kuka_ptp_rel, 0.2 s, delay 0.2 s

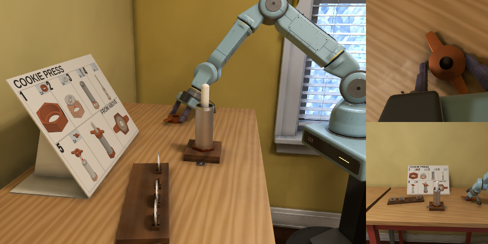R joints 40 47 27 101 8 10 -52, 656 -173 880, 55 13 -83, 24 -97 1, 67. Torso joints 502. Base. Camera 918 922 1256, -23 -92 -33, -97 24 0

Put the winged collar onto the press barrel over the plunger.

PTP_REL {A1 0.00, A2 0.04, A3 -0.02, A4 -0.11, A5 -0.04, A6 0.09, A7 -0.03}
GRIP(66.7)
